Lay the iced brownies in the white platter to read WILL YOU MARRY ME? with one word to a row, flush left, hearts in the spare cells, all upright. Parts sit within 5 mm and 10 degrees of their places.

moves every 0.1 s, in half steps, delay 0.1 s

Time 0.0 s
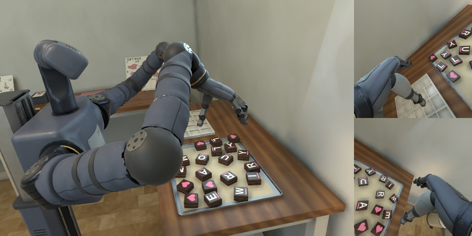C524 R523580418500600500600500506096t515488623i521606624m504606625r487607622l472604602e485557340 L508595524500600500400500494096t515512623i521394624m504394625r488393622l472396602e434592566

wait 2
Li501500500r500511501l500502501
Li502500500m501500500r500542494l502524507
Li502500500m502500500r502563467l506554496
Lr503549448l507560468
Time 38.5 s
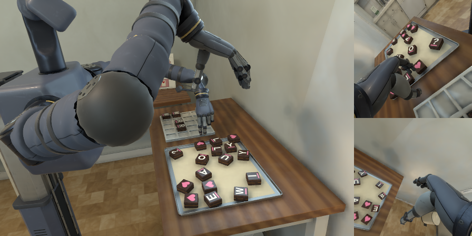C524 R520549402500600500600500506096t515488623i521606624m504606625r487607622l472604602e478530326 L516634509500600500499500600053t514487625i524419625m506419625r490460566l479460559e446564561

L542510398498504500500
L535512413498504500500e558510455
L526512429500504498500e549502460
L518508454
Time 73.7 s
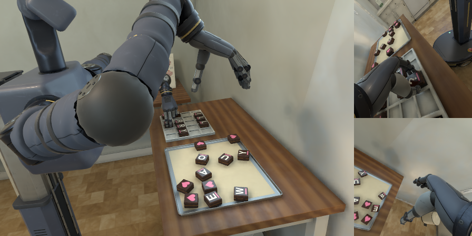C524 R520549402500600500600500506096t515488623i521606624m504606625r487607622l472604602e478530326 L474643556500600500484500599037t515479624i523427625m506427625r490459561l478460555e404560569

Lt500502500i500497500m500497500
Lt500503500i500496500m500496500
L500500500t500504500i500495500m500495500
Lt500504500m500497500r500500502l500500502
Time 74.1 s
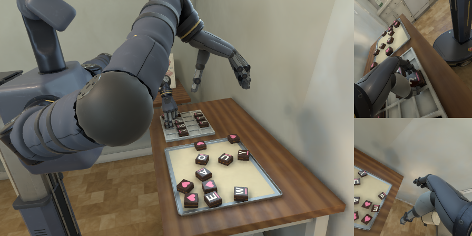C524 R520549401500600500600500506096t515488623i521606624m504606625r487607622l472604602e478530326 L474643556500600500484500599043t515482624i523424626m506424625r490459561l478460555e405560569

hold
L500498500t500501500r500500502
L500488500r500500502l500500502
L500478500r500500502
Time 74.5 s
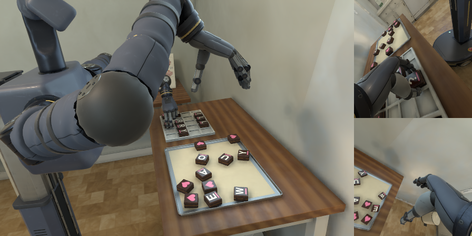C524 R520549401500600500600500506096t515488623i521606624m504606625r487607622l472604602e478530326 L474643556500600500484500599049t515485624i523421626m506421625r490459563l478460557e405560569

L501470492i500501500r500500502
L505464483500498500500t500502500i500498500m500498500r500500502
L513466458500496500500l501501501
L522472431500494500500m500498500
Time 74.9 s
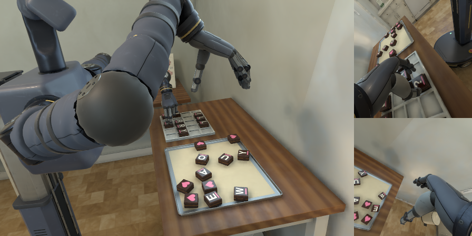C524 R520549401500600500600500506096t515488623i521606624m504606625r487607622l472604602e478530326 L475636553500600500483500599051t515486624i523420626m507420625r490459566l478460558e402560569

L530482406500490500500
L535494390500488500500
L536498384500488500500
L534500382500486500500
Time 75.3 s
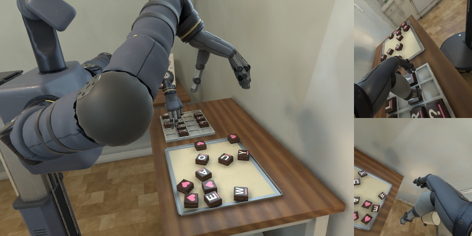C524 R520549401500600500600500506096t515488623i521606624m504606625r487607622l472604602e478530326 L482633532500600501476499597053t515487624i523419626m507419625r490459566l479461559e405560569

L534500382498486500500
Re500500500 L536500382498486500500e574498494
L536500382500486500500
L538498383500488498500
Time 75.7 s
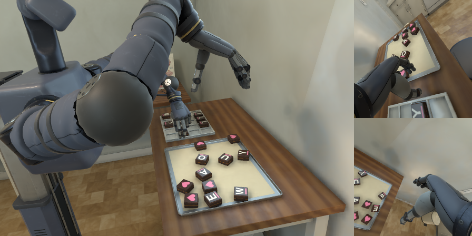C524 R520549402500600500600500506096t515488623i521606624m504606625r487607622l472604602e478530326 L490633506500600500466499594053t515487624i523419626m507419625r490459566l479461559e419560569

L534500382498488500500
L536500382498486500500e610492464
L536502382500486500500
L536502382500486500500
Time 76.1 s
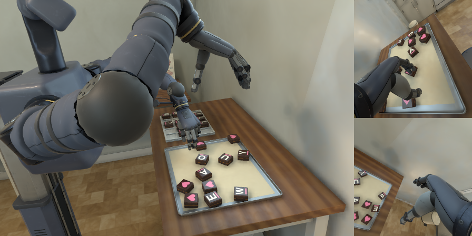C524 R520549402500600500600500506096t515488623i521606624m504606625r487607622l472604602e478530326 L498633480500600500457500590053t515487624i523419626m507419625r490459566l479461559e442559563

L536506384500486500500
L535510390498486498500
L530512406498488498500
L525512425500490500500
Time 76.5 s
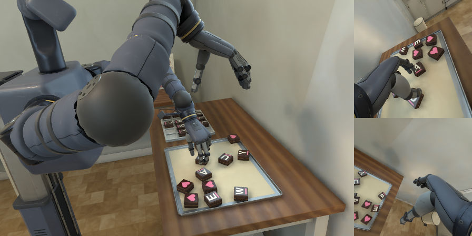C524 R521549401500600500600500506096t515488623i521606624m504606625r487607622l472604602e478530326 L506635455500600500449500586053t515487624i523419626m507419625r490459566l479461559e465561549

L516510452500494500500
L508506475
L503502492500498498500
hold
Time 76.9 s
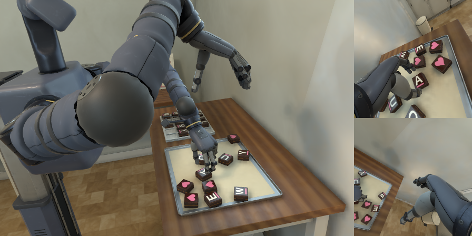C524 R521549401500600500600500506096t515488623i521606624m504606625r487607622l472604602e478530326 L509637445500600500446500584053t515487624i523419626m507419625r490459566l479461559e474565540

L500500500
hold
L500502500
L500514500e503502496
L500524500t500497500i500503500m500504500
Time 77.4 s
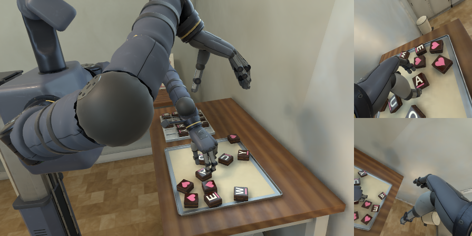C524 R520549401500600500600500506096t515488623i521606624m504606625r487607622l472604602e478530326 L509637445500600500446500584053t515487624i523419626m507419625r490459566l479461559e474566539

L500528500t501495500i500502500m500502500r500500499
L500528502t500497500i500503500m500503500r500501500
L500518502t500496500i500505500m500505500
L498510500t500496500i500505500m500505500
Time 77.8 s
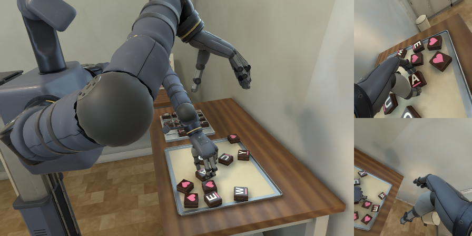C524 R521549401500600500600500506096t515488623i521606624m504606625r487607622l472604602e478530326 L509643446500600500446500584046t515483624i523422626m506422625r490460566l479461559e474568539

L500506500t500496500i500506500m500505500
Lt500499500i500501500m500501500
Lt500496499i500502499m500502499r500499498l500500499
Li500501499r500500497l500500498
Lt500495499i500503499m500503499l500500497
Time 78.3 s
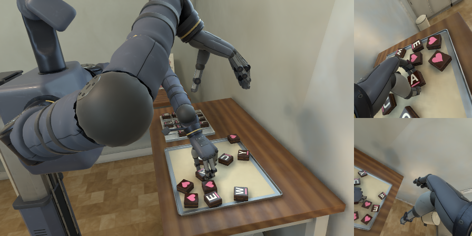C524 R520549401500600500600500506096t515488623i521606624m504606625r487607622l472604602e478530326 L509644445500600500446500584041t515481624i523426625m507426625r490460565l479461559e474569538

Li500503500r500500497
Ll500499498
hold
L500500500t501496500r499499499
L500488500
L500474502
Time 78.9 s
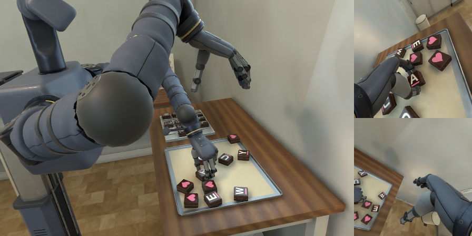C524 R520549401500600500600500506096t515488623i521606624m504606625r487607622l472604602e478530326 L509644445500600500446500584039t515480624i524427625m507427625r490460561l478460555e474569538

L499460508498498500500
L495454517500496500500
L493458541500488500500
L488466569500482500500e451476552
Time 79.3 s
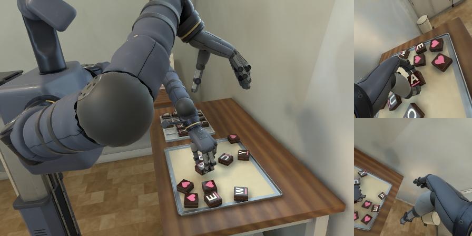C524 R521549401500600500600500506096t515488623i521606624m504606625r487607622l472604602e478530326 L509637448500600500444500583038t515480624i524427625m507427625r490459561l478460555e472565541

L484480597500476500500e428482567
L479492614500470502500e406494575
L478498620500468502500e395498571
L480498620500470500500e390494560
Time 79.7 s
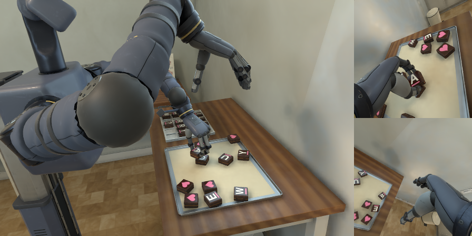C524 R521549401500600500600500506096t515488623i521606624m504606625r487607622l472604602e478530326 L505632467500600500430500571038t516480624i524427625m507427625r490459561l478460555e457562555

L480500618500470500500e390492548
L480500618502468500500
L478500620502468500500
L477502622500468500500
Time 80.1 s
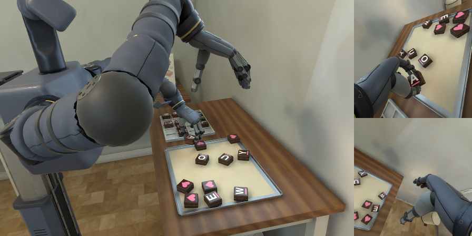C524 R520549401500600500600500506096t515488623i521606624m504606625r487607622l472604602e478530326 L501632494500600500415500553038t516480624i524427625m507427625r490459561l478460555e431561567

L479500622500470500500t499496499m500502500
L480500620502470500500
L480500620502468502500
L480500620500468502500
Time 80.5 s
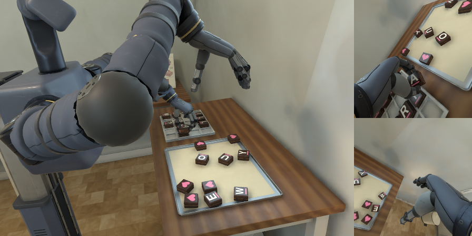C524 R520549402500600500600500506096t515488623i521606624m504606625r487607622l472604602e478530326 L495632521501600500405501531038t515479624i524427625m507427625r490459561l478460555e407560569

L480500620500468500500e433498489
L480502618502468500500e441504488
L480504618502470500500
L481506612500472500500
